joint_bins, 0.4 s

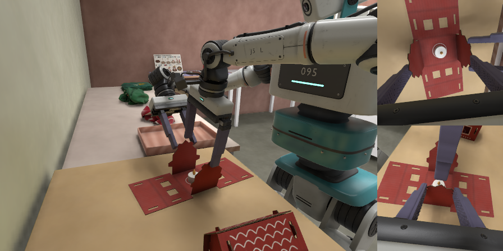R joints 45 54 -34 100 -73 85 -56, 449 -176 105, -1 71 -70, 100 3 1, 57. L joints 108 6 -101 84 112 -70 76, 442 -87 125, 0 -23 -97, 3 -97 23, 128. Torso joints 339. Base. Camera 757 412 394, -46 -83 -33, -88 48 1

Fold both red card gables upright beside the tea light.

128 128 128 128 128 128 128 109 124 90 121 91 127 106 128 255 128 128 128 128
